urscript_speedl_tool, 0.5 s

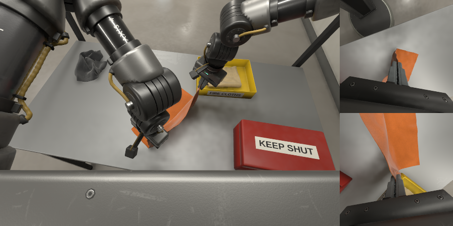R 133 512 414, -11 99 10, -74 -15 66, 2. L -69 511 186, -10 99 9, -74 -14 66, 2. Base. Head 0 61. Camera 674, 0 87 48, 100 0 0

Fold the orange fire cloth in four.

speedl(in_tool([-0.007, 0.018, 0.025, 0.05, -0.07, -0.01]), a=5) # right
rq_move(254) # right
speedl(in_tool([-0.002, 0.020, 0.026, 0.04, 0.00, 0.00]), a=5) # left
rq_move(255) # left
set_base([0.000, 0.000, 0.000])
set_head([0.00, 0.00])
